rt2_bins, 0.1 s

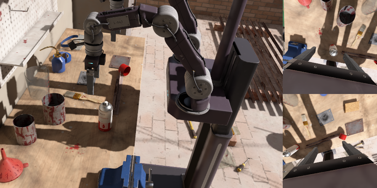R 445 -243 1189, -3 2 -100, -10 -99 -1, 97. L 480 182 1167, 0 0 -100, 0 -100 0, 110. Camera 304 1121 1846, -2 -80 -60, -99 -6 11

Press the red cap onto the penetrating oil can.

0 126 117 115 128 131 120 39 127 141 131 128 128 128 0
